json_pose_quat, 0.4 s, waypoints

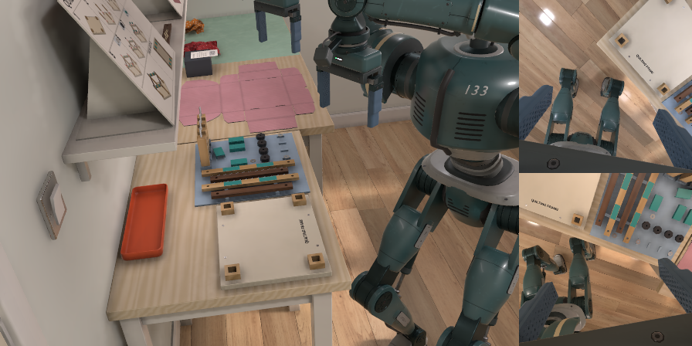R 297 -358 422, 0 0 -100, 0 -100 0, 110. L 417 -24 398, 0 0 -100, 0 -100 0, 110. Base. Camera 1066 575 840, -49 -68 -55, -78 63 -8
{"right": {"position": [0.297, -0.358, 0.422], "rotation": [0.000, -1.000, 0.000, 0.001], "gripper": 0.110}, "left": {"position": [0.417, -0.024, 0.398], "rotation": [0.000, 1.000, 0.000, 0.000], "gripper": 0.110}, "base": [0.000, 0.000, 0.000]}

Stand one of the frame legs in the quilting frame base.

{"right": {"position": [0.296, -0.357, 0.421], "rotation": [0.000, -1.000, 0.000, 0.000]}, "left": {"position": [0.416, -0.023, 0.398], "rotation": [0.001, 1.000, 0.000, 0.000]}, "base": [0.032, -0.026, 0.029]}
